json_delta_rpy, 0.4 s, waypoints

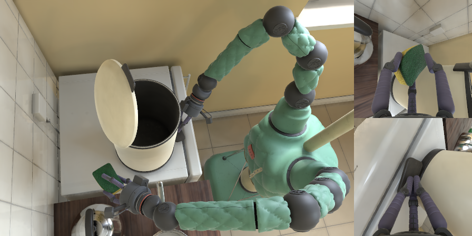R 513 -166 31, 50 51 -70, 8 78 62, 5. L 798 70 261, 64 -58 -50, 31 -41 86, 55. Camera 698 273 1236, -14 -37 -92, -98 17 8

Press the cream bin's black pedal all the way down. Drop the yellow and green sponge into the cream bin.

{"right": {"position": {"x": 1.9, "y": 0.6, "z": -6.6}, "rotation": {"roll": -0.3, "pitch": 0.2, "yaw": -0.2}, "grip": 0.08}, "left": {"position": {"x": -76.3, "y": 38.2, "z": 76.6}, "rotation": {"roll": 0.7, "pitch": 0.2, "yaw": 0.6}, "grip": 0.53}}
